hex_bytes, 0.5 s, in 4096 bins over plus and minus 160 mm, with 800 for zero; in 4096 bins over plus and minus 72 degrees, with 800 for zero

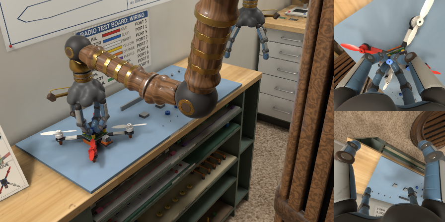R 324 537 1478, 0 100 0, -83 0 -55, 195, tips 0 -110 179, 109 0 179, 0 109 179, -109 0 179. L -280 644 1046, 0 100 0, -95 0 32, 18, tips 0 19 179, 19 -1 180, -1 -19 179, -19 1 179. Base. Camera 1598, -2 49 87, 100 3 0

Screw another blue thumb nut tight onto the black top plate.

8008008008008008000008008008008008008008008008008008008008027FD7FC8008017C1DBB80083F80283E8027F98037C58027BC7F7804800800800
